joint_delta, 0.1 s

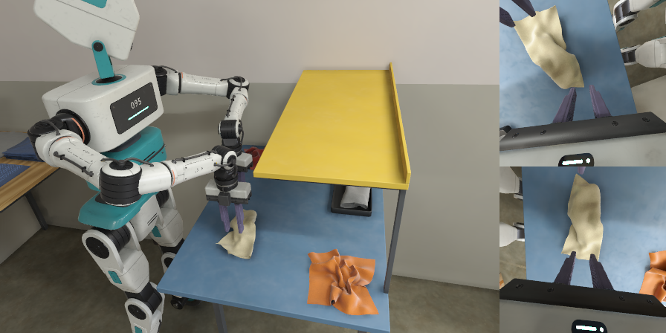R joints 86 20 -103 91 86 -75 -24, 459 -56 92, 1 1 -100, 99 10 1, 34. L joints 72 37 -90 112 73 -86 -23, 390 126 86, 0 0 -100, -99 14 0, 33. Torso joints 408. Base. Camera 887 -815 841, -36 77 -52, 92 37 -9

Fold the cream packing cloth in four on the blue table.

R504512499556493489543500 L497499498497500502493500 B500500500
